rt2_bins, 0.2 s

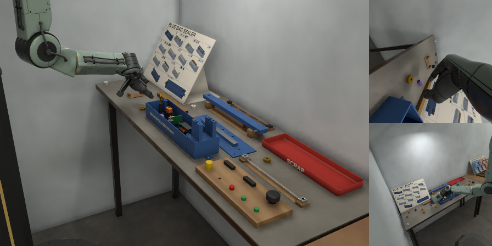R 519 191 66, 68 2 -73, -1 100 1, 15, tips 19 32 149, 20 80 150, 8 52 90, -13 49 79. Base. Camera -225 -1154 671, 51 74 -43, 83 -56 2

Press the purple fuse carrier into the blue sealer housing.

0 131 130 127 126 122 150 222 128 128 128 128 128 128 128 128 128 128 128 128 128 128 128
